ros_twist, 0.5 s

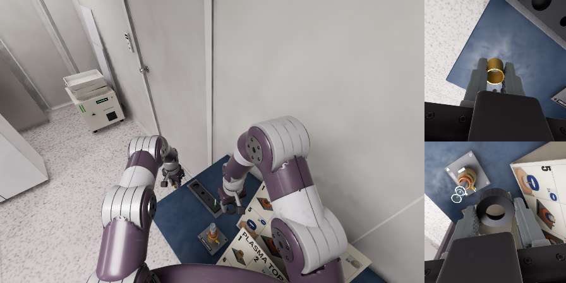R 390 -36 248, -1 -2 -100, 47 -88 1, 51. L 545 236 128, 1 0 -100, -35 -94 -1, 23. Base. Camera 26 8 953, 71 6 -70, 8 -100 0

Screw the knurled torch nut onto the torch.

right_twist: {linear: {x: -0.084, y: 0.123, z: -0.117}, angular: {x: 0.01, y: -0.01, z: 0.19}}
right_gripper: {position: 0.041}
left_twist: {linear: {x: -0.001, y: 0.002, z: 0.000}, angular: {x: 0.00, y: 0.00, z: 0.00}}
left_gripper: {position: 0.000}
cmd_vel: {linear: {x: 0.000, y: 0.000}, angular: {z: 0.000}}
